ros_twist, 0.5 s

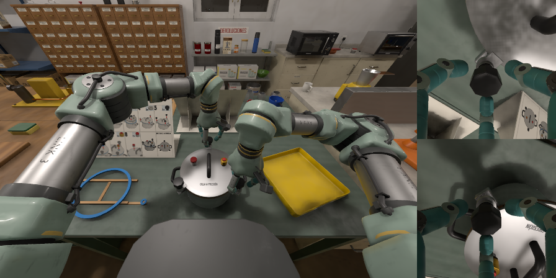R 349 -102 167, 0 1 -100, 20 98 1, 48, tips 0 -32 146, 28 16 147, -28 16 147. L 554 -2 166, 0 0 -100, -96 27 0, 48, tips 0 32 147, 27 -16 147, -28 -16 146. Base. Head 0 42. Camera 110 -1 576, 74 0 -68, 0 -100 0

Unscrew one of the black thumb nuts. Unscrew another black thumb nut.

right_twist: {linear: {x: 0.000, y: 0.000, z: 0.000}, angular: {x: 0.00, y: 0.00, z: 0.00}}
right_gripper: {position: 0.031}
right_thumb: {thumb_x: 0.000, thumb_y: 0.019, thumb_z: -0.003}
right_index: {index_x: -0.019, index_y: -0.011, index_z: -0.005}
right_middle: {middle_x: 0.020, middle_y: -0.011, middle_z: -0.005}
left_twist: {linear: {x: 0.001, y: 0.000, z: -0.001}, angular: {x: 0.00, y: 0.00, z: 0.00}}
left_gripper: {position: 0.025}
left_thumb: {thumb_x: 0.000, thumb_y: -0.021, thumb_z: -0.002}
left_index: {index_x: -0.019, index_y: 0.013, index_z: -0.002}
left_middle: {middle_x: 0.020, middle_y: 0.011, middle_z: -0.001}
cmd_vel: {linear: {x: 0.000, y: 0.000}, angular: {z: 0.000}}
head: {pan: 0.00, tilt: 0.00}
